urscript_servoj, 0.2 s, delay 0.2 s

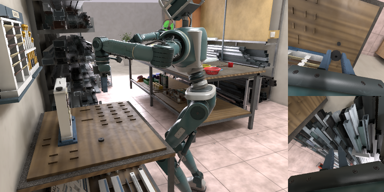R joints 100 36 -95 115 -136 69 -12, 557 -71 354, 80 17 -57, 56 11 82, 13. L joints 97 102 -88 113 -89 97 53, 305 501 272, 2 1 -100, -67 74 -1, 29. Torso joints 365. Base. Camera -245 1321 532, 37 -88 -30, -92 -38 -3
servoj([1.7460, 0.6288, -1.6587, 1.9985, -2.3654, 1.2045, -0.2035]) # right
rq_move(225) # right
servoj([1.6868, 1.7779, -1.5357, 1.9670, -1.5458, 1.6998, 0.9308]) # left
rq_move(187) # left
set_torso([0.365])
set_base([0.000, 0.000, 0.0000])

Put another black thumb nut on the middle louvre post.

servoj([1.7460, 0.6295, -1.6586, 1.9984, -2.3648, 1.2033, -0.2042]) # right
servoj([1.7028, 1.3883, -1.4246, 1.5612, -1.5658, 1.8197, 1.6763]) # left
rq_move(200) # left
set_base([0.000, 0.000, 0.0002])
